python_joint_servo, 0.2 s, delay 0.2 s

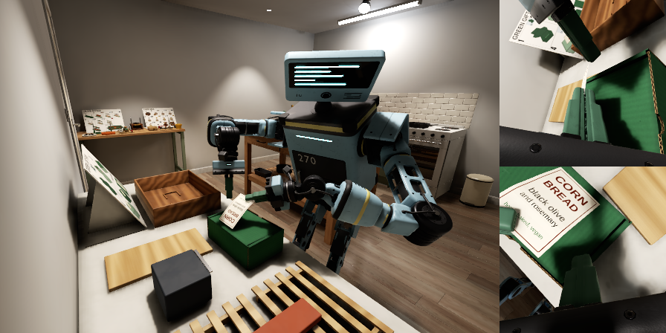R joints 119 32 -91 98 89 -72 15, 550 -79 141, 21 27 -94, 79 -61 0, 0. L joints 75 39 -59 115 53 -34 -56, 537 11 155, 50 -81 -30, -47 3 -88, 0. Torso joints 431. Base. Camera 1026 519 488, -66 -69 -30, -72 69 1
right.servo_j([2.077, 0.557, -1.596, 1.709, 1.561, -1.248, 0.254])
right.gripper.move(0.000)
left.servo_j([1.314, 0.676, -1.029, 2.015, 0.931, -0.586, -0.976])
left.gripper.move(0.000)
torso.move(0.431)
base.move(0.000, 0.000, 0.000)

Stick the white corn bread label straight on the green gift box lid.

right.servo_j([2.072, 0.541, -1.597, 1.690, 1.558, -1.246, 0.250])
left.servo_j([1.231, 0.689, -1.042, 2.035, 0.854, -0.549, -0.976])
